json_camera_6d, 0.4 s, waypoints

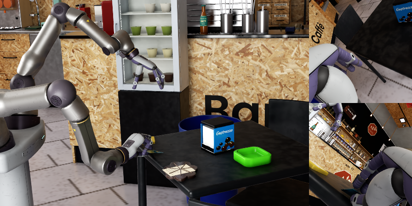R -32 187 1933, 55 38 75, 34 -92 22, 10, tips 16 39 137, 24 66 138, 6 65 138, -11 30 88. L -30 -78 2250, 4 97 25, -99 2 10, 106, tips 17 12 136, 28 -115 137, 6 -116 138, -18 -116 134. Camera 1434, -4 -97 -25
{"right": {"position": [-0.032, 0.187, 1.933], "rotation": [-0.765, -0.135, 0.630, 0.340, -0.915, 0.216], "gripper": 0.010, "thumb": [0.016, 0.039, 0.137], "index": [0.024, 0.066, 0.138], "middle": [0.006, 0.065, 0.138], "ring": [-0.011, 0.030, 0.088]}, "left": {"position": [-0.030, -0.078, 2.250], "rotation": [-0.096, 0.256, -0.962, -0.994, 0.018, 0.104], "gripper": 0.106, "thumb": [0.017, 0.012, 0.136], "index": [0.028, -0.115, 0.137], "middle": [0.006, -0.116, 0.138], "ring": [-0.018, -0.116, 0.134]}}

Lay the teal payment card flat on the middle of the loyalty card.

{"right": {"position": [-0.033, 0.180, 1.930], "rotation": [-0.765, -0.135, 0.630, 0.340, -0.916, 0.216], "gripper": 0.000, "thumb": [0.016, 0.047, 0.137], "index": [0.022, 0.057, 0.138], "middle": [0.005, 0.057, 0.138], "ring": [-0.011, 0.030, 0.089]}, "left": {"position": [-0.030, -0.078, 2.250], "rotation": [-0.095, 0.255, -0.962, -0.994, 0.018, 0.103], "gripper": 0.106, "thumb": [0.017, 0.012, 0.136], "index": [0.028, -0.115, 0.137], "middle": [0.005, -0.116, 0.138], "ring": [-0.018, -0.116, 0.134]}}
